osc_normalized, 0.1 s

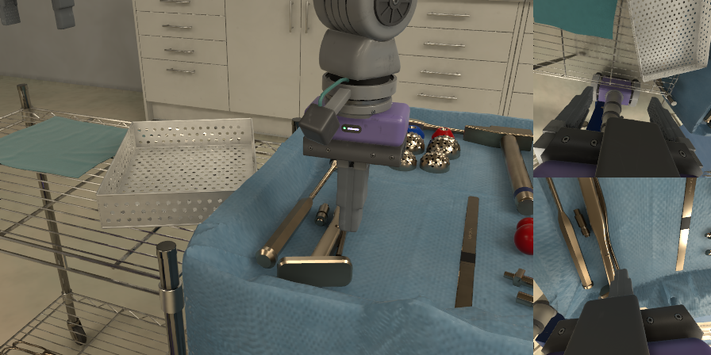R 335 -519 954, 0 0 -100, 4 -100 0, 0. L 468 -5 1112, 0 0 -100, 0 -100 0, 94. Camera -155 -626 1239, 83 34 -44, 38 -93 -1

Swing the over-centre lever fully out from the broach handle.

[-0.013, 0.006, -0.057, 0.007, -0.007, 0.000, 0.99, 0.000, 0.000, 0.000, 0.000, 0.000, 0.000, -1.00]
